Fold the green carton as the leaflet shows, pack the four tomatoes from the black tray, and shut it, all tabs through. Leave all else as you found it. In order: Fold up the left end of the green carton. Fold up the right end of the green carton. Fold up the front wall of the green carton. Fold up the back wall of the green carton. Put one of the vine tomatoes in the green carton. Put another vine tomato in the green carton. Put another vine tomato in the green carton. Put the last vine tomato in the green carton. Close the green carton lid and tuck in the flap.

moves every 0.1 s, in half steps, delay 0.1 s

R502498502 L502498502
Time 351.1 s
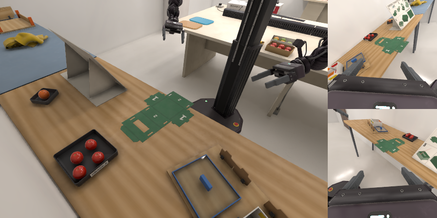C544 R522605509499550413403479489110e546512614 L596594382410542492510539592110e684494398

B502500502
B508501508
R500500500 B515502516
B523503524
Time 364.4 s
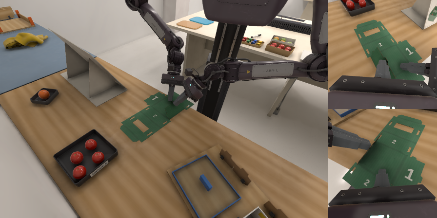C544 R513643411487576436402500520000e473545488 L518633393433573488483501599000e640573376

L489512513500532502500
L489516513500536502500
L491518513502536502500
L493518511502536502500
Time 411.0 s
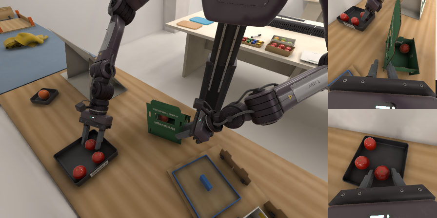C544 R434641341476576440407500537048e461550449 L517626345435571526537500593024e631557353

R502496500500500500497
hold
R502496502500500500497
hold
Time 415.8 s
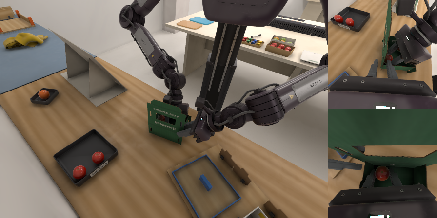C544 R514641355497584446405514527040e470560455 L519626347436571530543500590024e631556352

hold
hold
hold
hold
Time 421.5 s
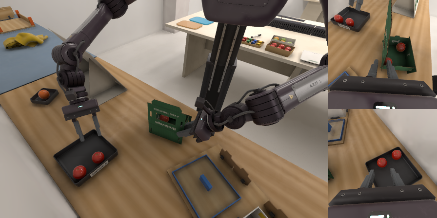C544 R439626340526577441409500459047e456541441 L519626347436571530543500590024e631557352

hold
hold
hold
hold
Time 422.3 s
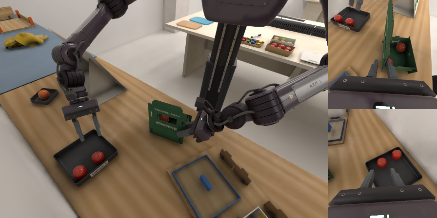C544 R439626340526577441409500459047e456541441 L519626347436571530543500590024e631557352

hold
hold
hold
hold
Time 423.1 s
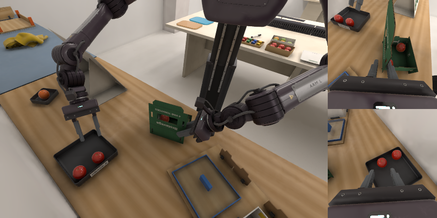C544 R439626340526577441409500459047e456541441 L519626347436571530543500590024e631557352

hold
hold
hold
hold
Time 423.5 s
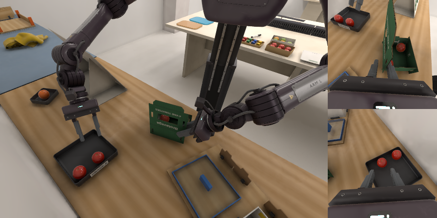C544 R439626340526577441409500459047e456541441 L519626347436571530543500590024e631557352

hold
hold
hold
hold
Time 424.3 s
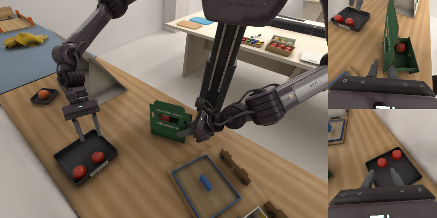C544 R439626340526577441409500459047e456541441 L519626347436571530543500590024e631557352

hold
hold
hold
hold
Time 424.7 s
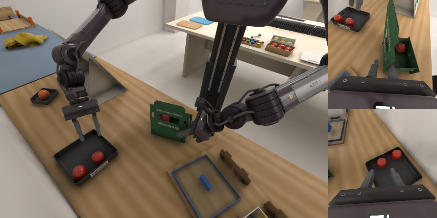C544 R439626340526577441409500459047e456541441 L519626347436571530543500590024e631557352

hold
hold
hold
hold
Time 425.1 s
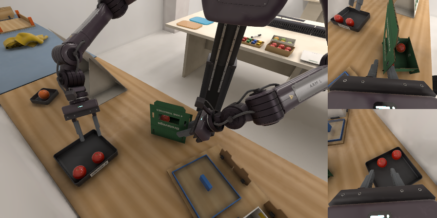C544 R439626340526577441409500459047e456541441 L519626347436571530543500590024e631557352

hold
hold
hold
hold
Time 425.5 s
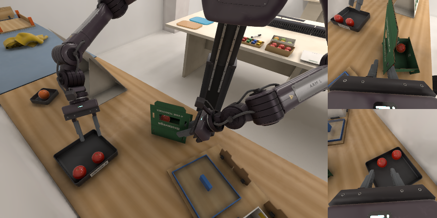C544 R439626340526577441409500459047e456541441 L519626347436571530543500590024e631557352

hold
hold
hold
hold
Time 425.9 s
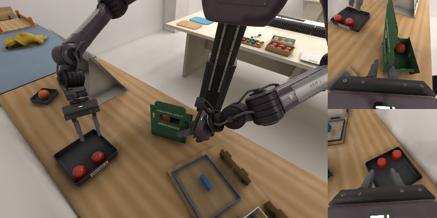C544 R439626340526577441409500459047e456541441 L519626347436571530543500590024e631557352

hold
hold
hold
hold
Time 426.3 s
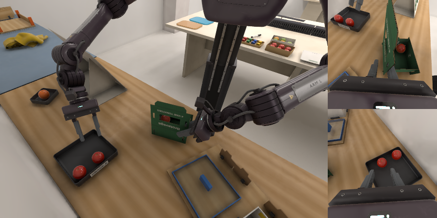C544 R439626340526577441409500459047e456541441 L519626347436571530543500590024e631557352

hold
hold
hold
hold
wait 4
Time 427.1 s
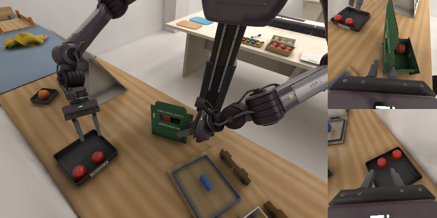C544 R439626340526577441409500459047e456541441 L519626347436571530543500590024e631557352

hold
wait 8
R509516487500500500508
R517534474
R519538470
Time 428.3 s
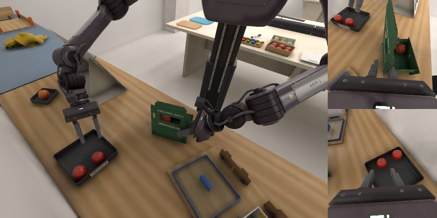C544 R441630337527576441409500459047e458543436 L519626347436571530543500590024e631557352

R517536474
R515532475
R512528477
R512524481
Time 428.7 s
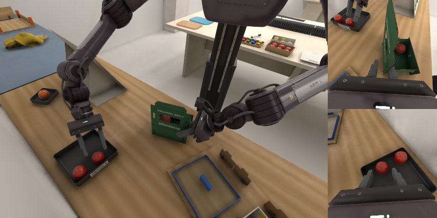C544 R443638331527577441409500459055e462547427 L519626347436571530543500590024e631557352

R512520483
R509512491
hold
hold
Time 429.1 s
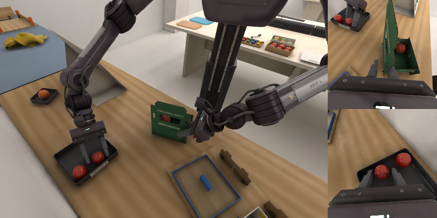C544 R444641328526577441409500459055e465548422 L519626347436571530543500590024e631557352

hold
hold
hold
R506496503
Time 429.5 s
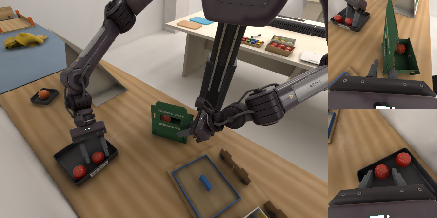C544 R444641328526577441409500459055e465548422 L519626347436571530543500590024e631557352

hold
hold
hold
hold
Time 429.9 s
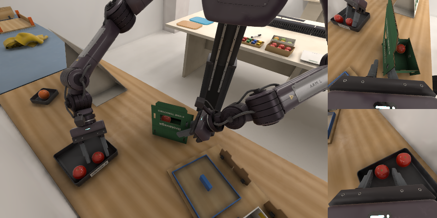C544 R444641328526577441409500459055e464548422 L519626347436571530543500590024e631557352

hold
hold
hold
hold
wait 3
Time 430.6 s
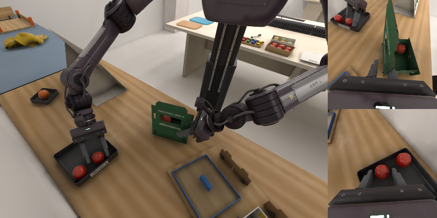C544 R444641328526577441409500459055e464548422 L519626347436571530543500590024e631557352

R504496504500500500497
R504496504500500500496
hold
R506496503500500500497
hold
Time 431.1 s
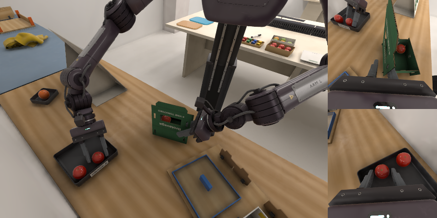C544 R445641328526577441409500459048e464548422 L519626347436571530543500590024e631557352

R504498502500500500497
hold
R504496502500500500497
R504496502
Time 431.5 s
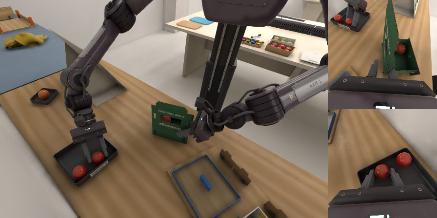C544 R445641328527577441409500459042e465548422 L519626347436571530543500590024e631557352

R504496502500500502497
hold
R504496502500500500497
hold
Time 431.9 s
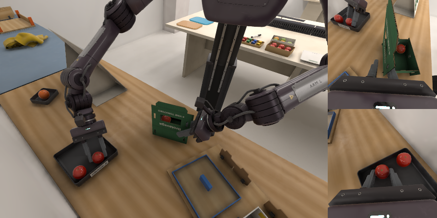C544 R445641328526577442409500459038e464548422 L519626347436571530543500590024e631557352

hold
hold
hold
hold
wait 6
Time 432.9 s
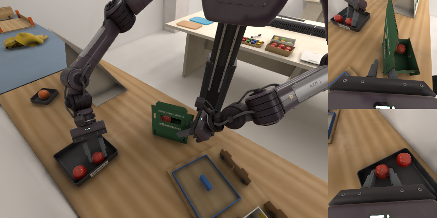C544 R445641328526577442409500459038e464548422 L519626347436571530543500590024e631557352

hold
R504484502
R504466502
R504448504
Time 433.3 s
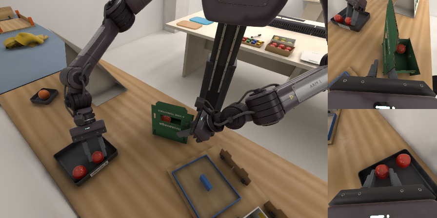C544 R445638328526577442409500459038e463547425 L519626347436571530543500590024e631557352

R505432507
R514426516500504500500
R529430531502512502500
R547456551504520504500
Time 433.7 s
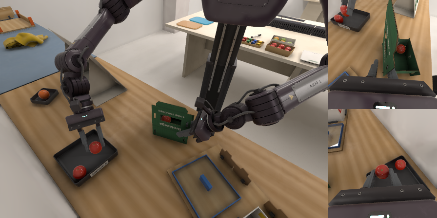C544 R447623332523578441407500463038e456542439 L519626347436571530543500590024e631557352

R561480567506526505500
R572492578506528503500
R578494582506530505500
R580496585508532505500
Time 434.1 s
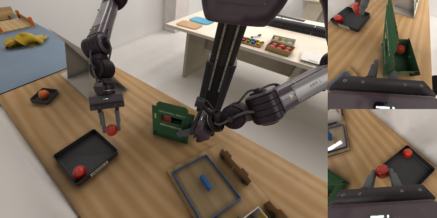C544 R460621346509581441402498481038e454537455 L519626347436571530543500590024e631557352

R580496585508534505500
R584496579508534505500
R591498570508536505500
R600502543507538507500e526566499
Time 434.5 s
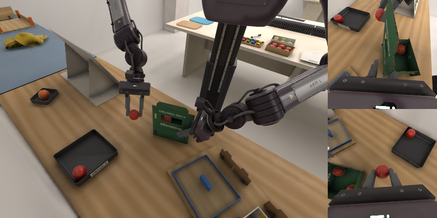C544 R480620366489584447401494511038e454530465 L519626347436571530543500590024e631556352

R605506511509538507500
R600506488510534505500 L502500500
R587506473508528505500
R569506473506520505500
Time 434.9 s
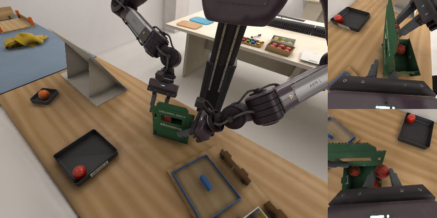C544 R502622364473586458407488536038e466554458 L519626347436571530543500590024e631556352

R552504481504514504500
R531502491502510502500
R512500499
R504498502
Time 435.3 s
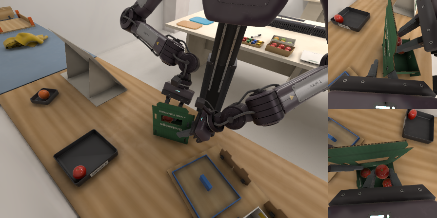C544 R509622361468587462411486543038e471561451 L519626347436571530543500590024e631556352

hold
hold
hold
R502500500
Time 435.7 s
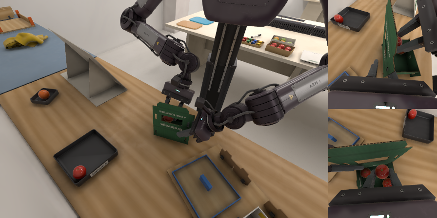C544 R509622361468587462411486543038e471561452 L519626347436571530543500590024e631556352

R500502500
hold
hold
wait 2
R504510498496508504500 L516498502500496500500
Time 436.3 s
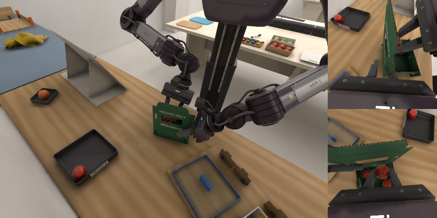C544 R509623361468587462411486543038e471561451 L519626347436571530543500590024e631556352

R504524496491514505500 L528498501500490500500
R498536496494510503500 L534500500500488500500
R496544500496504502500 L530498499500488500500
R496550504 L518498502
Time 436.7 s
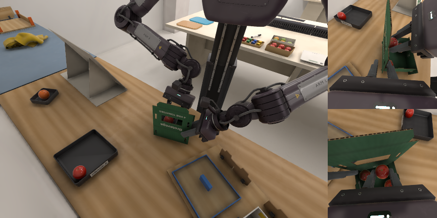C544 R508629360463584460414486549038e466556441 L525626347434571526536500593024e639558354

R494550503500500500500
R494544501
R494536501e507506493
R498520502 L502498500
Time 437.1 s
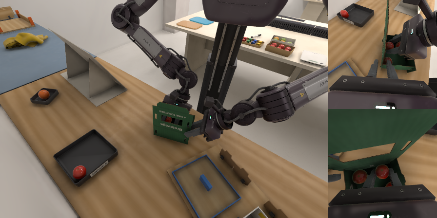C544 R507640360463584460415486550038e466555436 L526626347434571524535500594024e640558355

hold
hold
hold
hold
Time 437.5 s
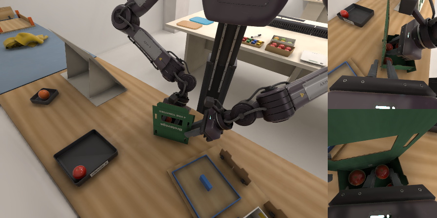C544 R506641360463584460414486550038e466555436 L526626347434571524535500594024e640558355

hold
hold
R502498502500500500509
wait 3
R504500500
hold
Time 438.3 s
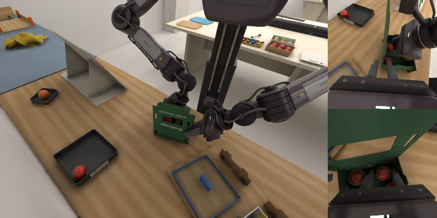C544 R506641360463584460414486550047e466555436 L526626347434571524535500594024e640558355

R506500499
hold
hold
hold
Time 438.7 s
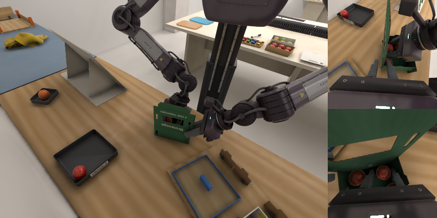C544 R507641360463584460414486550047e467556436 L526626347434571524535500594024e640558355

hold
hold
R500498502
hold
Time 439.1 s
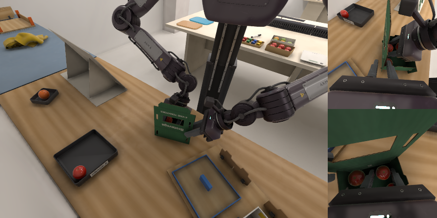C544 R507641360463584460414486550047e467556436 L526626347434571524535500594024e640558355

hold
hold
hold
hold
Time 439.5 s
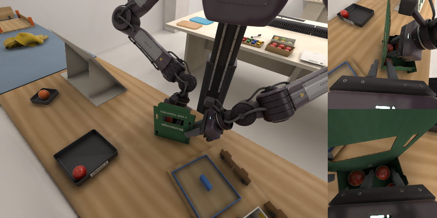C544 R507641360463584460414486550047e467556436 L526626347434571524535500594024e640558355

R502498502
R504490502
R506470503
R508446503
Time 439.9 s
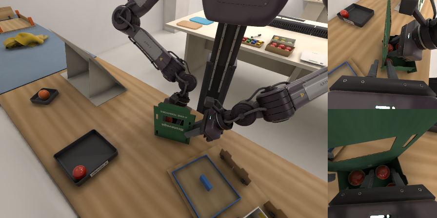C544 R508640360463584460414486550047e466556437 L526626347434571524535500594024e640558355

R514426503
R506418505498502500500
R480424514494506499500
R449440525490512497500
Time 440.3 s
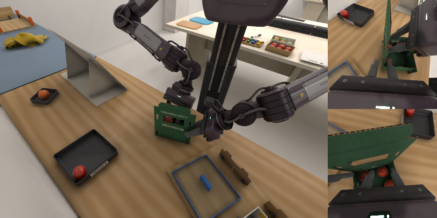C544 R508623361463584459415487551047e466556447 L526626347434571524535500594024e640558355

R416464534487518493500
R392486531483522490500e460432574
R382496512479526490500e468434557
R385500480477526490500
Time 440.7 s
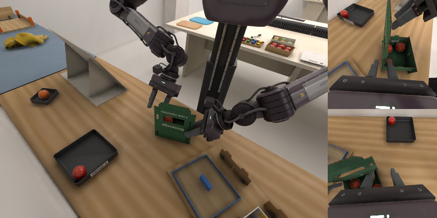C544 R488617367462581456423499563047e458543462 L526626347434571524535500594024e640558355

R399508447479524490500
R410512422481524490500
R417512411481524490500
R421514411481522492500
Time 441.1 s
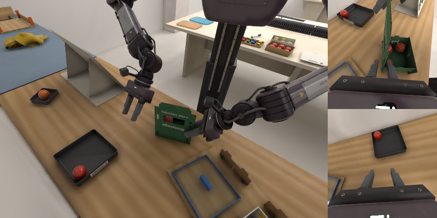C544 R465619353460577451437516576047e460546459 L526626347434571524535500594024e640558355

R421514411481522492500
R424514416483522492500
R435510425485518492500
R448508436487514493500
